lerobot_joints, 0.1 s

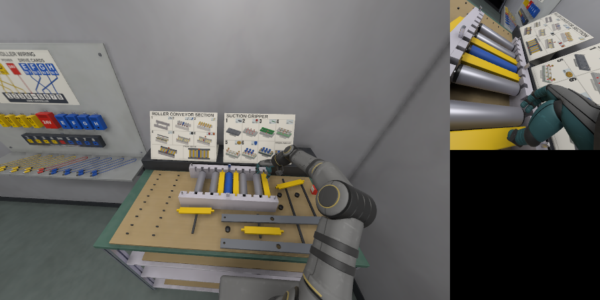R joints 33 47 35 74 11 47 -69, 602 -3 129, 0 1 -100, 63 77 1, 42, tips 12 12 104, 18 67 105, 4 67 105. Torso joints 578. Base. Camera 27 164 714, 80 5 -60, 6 -100 0
{"j1.pos": 32.8, "j2.pos": 46.9, "j3.pos": 34.6, "j4.pos": 73.7, "j5.pos": 11.4, "j6.pos": 47.0, "j7.pos": -68.8, "grip.pos": 52, "thumb_x.pos": 12.4, "thumb_y.pos": 12.1, "thumb_z.pos": 104.3, "index_x.pos": 18.0, "index_y.pos": 67.0, "index_z.pos": 105.3, "middle_x.pos": 4.0, "middle_y.pos": 66.8, "middle_z.pos": 105.2, "t1.pos": 577.7, "forward.pos": 0.0, "left.pos": 0.0, "turn_left.pos": 0.0}

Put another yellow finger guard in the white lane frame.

{"j1.pos": 36.0, "j2.pos": 47.4, "j3.pos": 30.6, "j4.pos": 71.8, "j5.pos": 12.2, "j6.pos": 44.3, "j7.pos": -64.5, "grip.pos": 53, "thumb_x.pos": 12.6, "thumb_y.pos": 12.2, "thumb_z.pos": 104.6, "index_x.pos": 18.0, "index_y.pos": 66.6, "index_z.pos": 105.8, "middle_x.pos": 4.0, "middle_y.pos": 66.9, "middle_z.pos": 105.3, "t1.pos": 577.7, "forward.pos": 0.0, "left.pos": -0.1, "turn_left.pos": 0.0}
